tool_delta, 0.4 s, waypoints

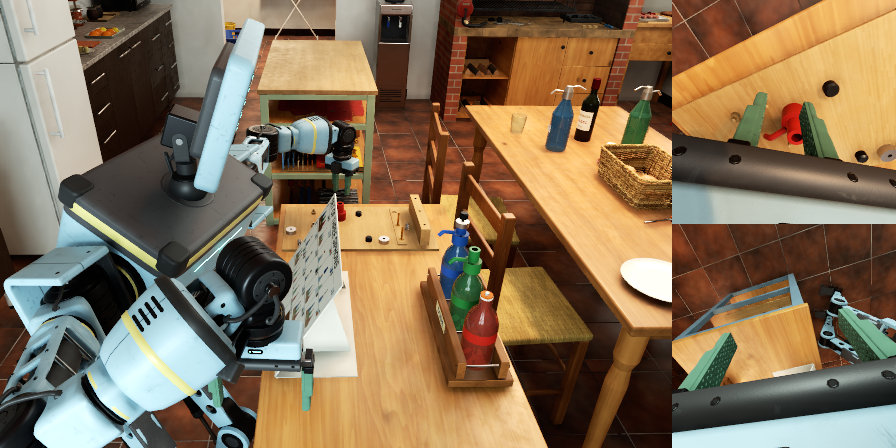R -91 582 522, 0 100 -1, -100 0 3, 110. L 35 848 1690, 1 100 0, 82 -1 -57, 36. Base. Camera 941, 1 50 86, 100 -2 0

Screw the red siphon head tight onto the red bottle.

R500500500 L472516486500500497500 B500500500
